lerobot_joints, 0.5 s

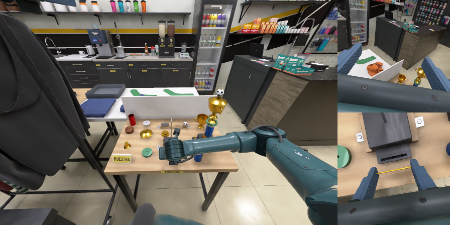R joints 66 30 -92 116 -145 90 96, 442 -88 68, 49 -8 -87, -15 -99 0, 59. L joints 150 -14 137 78 116 93 -94, 576 163 637, 55 -84 -7, -84 -54 -3, 110. Torso joints 394. Base. Camera 116 -15 559, 81 -14 -57, -17 -99 0
{"right_j1.pos": 66.1, "right_j2.pos": 30.4, "right_j3.pos": -92.1, "right_j4.pos": 115.7, "right_j5.pos": -144.6, "right_j6.pos": 89.5, "right_j7.pos": 96.1, "right_grip.pos": 54, "left_j1.pos": 149.8, "left_j2.pos": -14.4, "left_j3.pos": 136.6, "left_j4.pos": 77.7, "left_j5.pos": 116.1, "left_j6.pos": 93.4, "left_j7.pos": -93.9, "left_grip.pos": 100, "t1.pos": 394.1, "forward.pos": 0.0, "left.pos": 0.0, "turn_left.pos": 0.0}

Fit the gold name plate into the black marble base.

{"right_j1.pos": 66.7, "right_j2.pos": 28.3, "right_j3.pos": -93.3, "right_j4.pos": 109.5, "right_j5.pos": -145.5, "right_j6.pos": 88.2, "right_j7.pos": 92.5, "right_grip.pos": 43, "left_j1.pos": 149.9, "left_j2.pos": -14.5, "left_j3.pos": 136.6, "left_j4.pos": 77.8, "left_j5.pos": 116.1, "left_j6.pos": 93.4, "left_j7.pos": -93.9, "left_grip.pos": 100, "t1.pos": 394.1, "forward.pos": -0.1, "left.pos": 0.0, "turn_left.pos": 0.0}
